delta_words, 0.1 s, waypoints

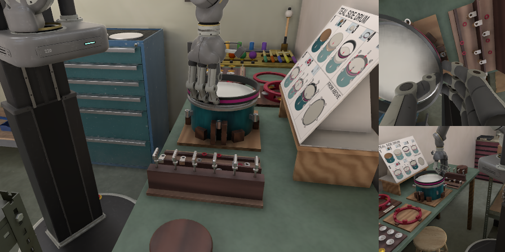R 50 310 774, 0 100 0, -51 0 -86, 0, tips 0 -12 175, 30 6 178, 0 10 177, -30 8 177. Base. Camera 468, -1 47 88, 100 2 0

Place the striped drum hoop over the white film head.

R left 1 down 3 tipaway 0 open 1t500525487i500486493m500484493r500488495 B501500500
